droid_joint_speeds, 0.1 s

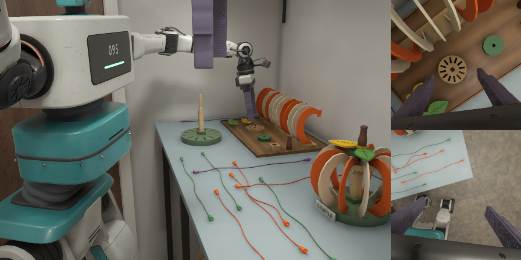R joints 152 34 -123 93 -42 97 -133, 397 -191 404, 0 0 -100, 0 -100 0, 128. L joints 85 84 -94 62 -82 73 -26, 414 675 75, 16 -1 -99, -5 -100 0, 90. Torso joints 354. Base. Camera 487 -731 459, -20 93 -30, 98 21 -2

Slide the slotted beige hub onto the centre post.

[0.01, -0.04, 0.02, -0.11, 0.03, 0.08, -0.04, 0.00, 0.27, -0.04, -0.22, -0.08, 0.02, 0.08, -0.03, 0.30, -0.033, 0.000, 0.000, 0.00]
